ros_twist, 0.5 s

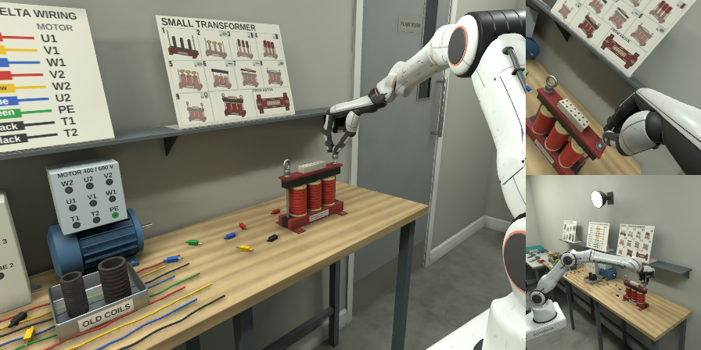R 774 -262 1075, 24 12 -96, 88 39 27, 0, tips 21 57 177, 34 75 178, 9 74 178, -15 60 82, -31 58 74. Camera -58 477 1300, 84 -47 -27, -49 -87 -4

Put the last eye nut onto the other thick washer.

twist: {linear: {x: 0.002, y: 0.000, z: -0.021}, angular: {x: 0.00, y: 0.00, z: 0.00}}
gripper: {position: 0.000}
thumb: {thumb_x: 0.000, thumb_y: 0.000, thumb_z: 0.000}
index: {index_x: 0.000, index_y: 0.000, index_z: 0.000}
middle: {middle_x: 0.000, middle_y: 0.000, middle_z: 0.000}
ring: {ring_x: 0.000, ring_y: 0.000, ring_z: 0.000}
little: {little_x: 0.000, little_y: 0.000, little_z: 0.000}
